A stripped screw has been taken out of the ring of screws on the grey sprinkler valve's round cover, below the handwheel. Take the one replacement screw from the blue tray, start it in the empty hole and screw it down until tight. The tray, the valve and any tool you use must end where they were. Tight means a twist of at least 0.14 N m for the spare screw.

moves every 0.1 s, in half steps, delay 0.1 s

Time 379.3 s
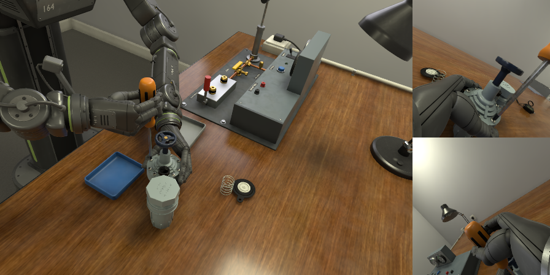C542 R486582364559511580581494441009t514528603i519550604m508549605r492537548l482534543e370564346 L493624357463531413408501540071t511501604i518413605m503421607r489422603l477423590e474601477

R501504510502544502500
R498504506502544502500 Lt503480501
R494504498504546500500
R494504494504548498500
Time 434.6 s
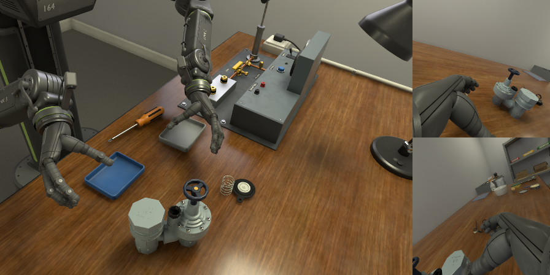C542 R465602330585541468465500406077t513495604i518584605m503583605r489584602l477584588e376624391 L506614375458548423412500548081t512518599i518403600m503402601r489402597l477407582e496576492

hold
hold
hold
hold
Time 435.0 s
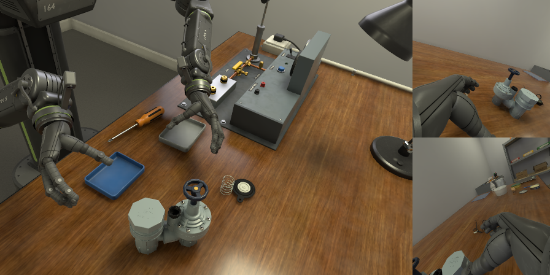C542 R465602330585541468465500406077t513495604i518584605m503583605r489584602l477584588e376624391 L506614375458548423412500548081t512518599i518403600m503402601r489402597l477407582e496576492

hold
hold
hold
hold
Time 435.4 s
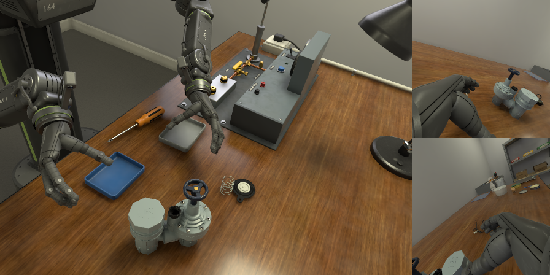C542 R465602330585541468465500406077t513495604i518584605m503583605r489584602l477584588e376624391 L506614375458548423412500548081t512518599i518403600m503402601r489402597l477407582e496576492

done
